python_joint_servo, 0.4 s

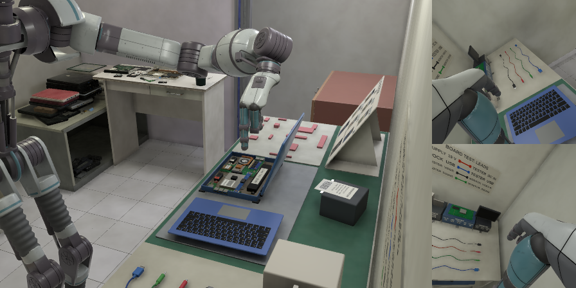R joints 84 83 -34 111 -104 96 -144, 560 -537 567, 0 0 -100, 97 -25 0, 85, tips 21 -14 152, 22 130 153, 8 54 93. L joints 79 40 -51 79 94 -82 -47, 778 204 293, 0 0 -100, -20 98 0, 85, tips 21 13 152, 22 -130 153, 9 -55 93. Torso joints 539. Base. Camera 1267 -759 754, -49 77 -41, 85 53 -1
right.servo_j([1.462, 1.441, -0.591, 1.939, -1.807, 1.674, -2.513])
right.gripper.move(0.085)
right.move_thumb(0.021, -0.014, 0.152)
right.move_index(0.022, 0.130, 0.153)
right.move_middle(0.008, 0.054, 0.093)
left.servo_j([1.382, 0.702, -0.885, 1.384, 1.639, -1.439, -0.819])
left.gripper.move(0.085)
left.move_thumb(0.021, 0.013, 0.152)
left.move_index(0.022, -0.130, 0.153)
left.move_middle(0.009, -0.055, 0.093)
torso.move(0.539)
base.move(0.000, 0.000, 0.000)

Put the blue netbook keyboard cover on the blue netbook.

right.servo_j([1.466, 1.436, -0.590, 1.942, -1.810, 1.682, -2.510])
right.move_index(0.022, 0.129, 0.153)
right.move_middle(0.009, 0.054, 0.094)
left.servo_j([1.380, 0.704, -0.883, 1.384, 1.642, -1.438, -0.822])
base.move(0.000, -0.029, -0.038)
